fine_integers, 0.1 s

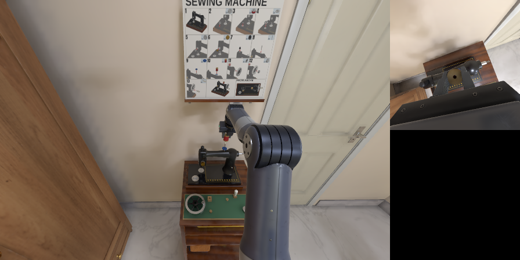R 685 -38 359, 42 -3 -91, -6 -100 0, 30. Base. Head 0 32. Camera 31 154 810, 85 0 -53, 0 -100 0
68510,-3809,35877,30507,-882,6800,2985,0,0,0,12,5582

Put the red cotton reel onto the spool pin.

68585,-3804,34962,30423,-847,6776,2393,1,-1,0,17,5586
